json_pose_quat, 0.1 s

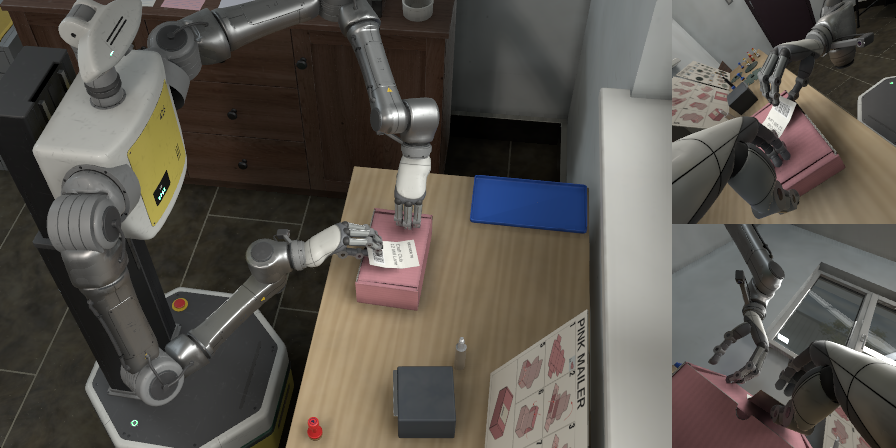R 544 25 847, 81 24 -53, 51 15 85, 21, tips 16 32 134, 25 69 135, 7 69 135, -12 70 131. L 603 154 831, 1 13 -99, -1 99 13, 41, tips 14 -22 134, 25 -81 135, 7 -79 135, -11 -79 131. Base. Camera 777 -1094 2259, -17 63 -76, 98 19 -6
{"right": {"position": [0.544, 0.025, 0.847], "rotation": [0.289, 0.523, 0.701, 0.390], "gripper": 0.021, "thumb": [0.016, 0.032, 0.134], "index": [0.025, 0.069, 0.135], "middle": [0.007, 0.069, 0.135], "ring": [-0.012, 0.070, 0.131]}, "left": {"position": [0.603, 0.154, 0.831], "rotation": [0.006, -0.002, 0.998, 0.063], "gripper": 0.041, "thumb": [0.014, -0.022, 0.134], "index": [0.025, -0.081, 0.135], "middle": [0.007, -0.079, 0.135], "ring": [-0.011, -0.079, 0.131]}, "base": [0.000, 0.000, 0.000]}

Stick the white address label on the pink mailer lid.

{"right": {"position": [0.545, 0.024, 0.848], "gripper": 0.015, "thumb": [0.017, 0.036, 0.134], "index": [0.025, 0.064, 0.135], "middle": [0.007, 0.064, 0.135], "ring": [-0.012, 0.065, 0.131]}, "left": {"position": [0.601, 0.156, 0.825], "rotation": [0.003, -0.002, 0.998, 0.070], "gripper": 0.044, "index": [0.025, -0.082, 0.136], "middle": [0.007, -0.083, 0.137]}}
